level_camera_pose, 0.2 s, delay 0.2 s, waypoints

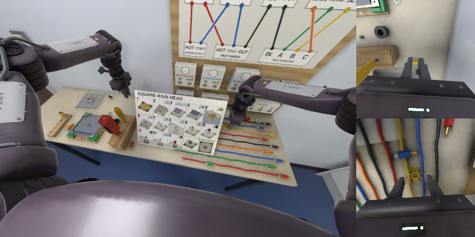R 310 598 393, 0 100 0, 21 0 98, 52. L -299 485 519, 0 100 0, 32 0 95, 14. Base. Camera 634, 0 81 58, 100 0 0
R578649348500600500521500598052 L425621380500600500532500595014 B500500500

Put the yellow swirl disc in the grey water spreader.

R577649348 L426621380500600500532500595014
